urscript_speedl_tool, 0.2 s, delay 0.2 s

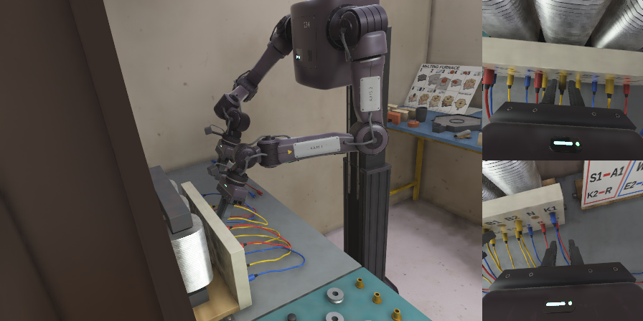R -148 483 1052, -48 87 -15, -29 0 96, 23. L -129 533 839, -46 86 -22, -43 0 90, 23. Base. Camera 1485, -5 38 92, 99 12 0

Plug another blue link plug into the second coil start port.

speedl(in_tool([-0.002, 0.034, -0.002, -0.09, 0.00, 0.15]), a=5) # right
rq_move(202) # right
speedl(in_tool([-0.001, 0.001, -0.048, 0.00, 0.00, 0.00]), a=5) # left
rq_move(203) # left
set_base([0.000, 0.000, 0.00])
